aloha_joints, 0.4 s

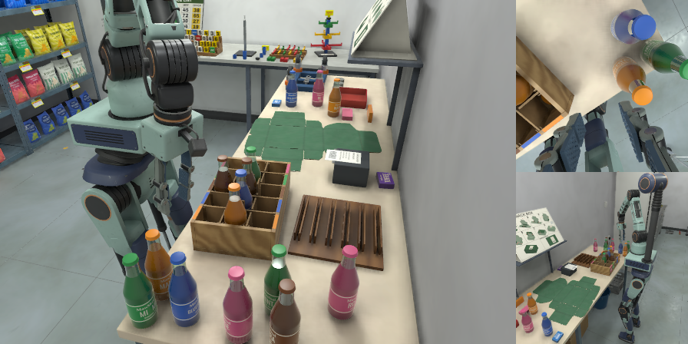R joints 42 24 -7 110 -1 54 -27, 298 -314 233, -15 6 -99, -34 -94 -1, 45. Torso joints 443. Base. Camera 617 -853 655, -22 83 -52, 97 26 0
[0.725, 0.428, -0.116, 1.925, -0.025, 0.935, -0.470, 0.32, 0.443, 0.000, 0.000, 0.000]

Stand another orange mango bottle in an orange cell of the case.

[0.799, 0.520, -0.150, 1.826, -0.050, 0.972, -0.556, 0.32, 0.443, 0.000, 0.000, 0.000]
